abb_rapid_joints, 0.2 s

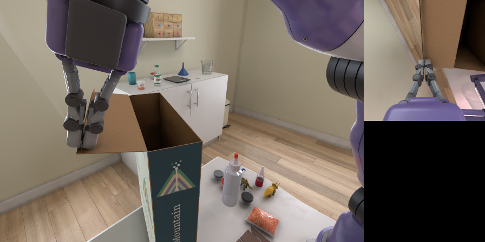R joints -49 23 41 -1 96 -107, 259 301 346, 22 26 -94, -36 -88 -32, 0. Camera 68 338 439, 67 -61 -43, -67 -74 0
MoveAbsJ [-49.2,23.2,40.8,-0.5,96.3,-107.2], vmax, fine, tool0;
g_MoveTo 0.4;

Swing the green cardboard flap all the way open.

MoveAbsJ [-49.2,21.1,43.9,-0.9,93.8,-106.8], vmax, fine, tool0;
g_MoveTo 0.0;
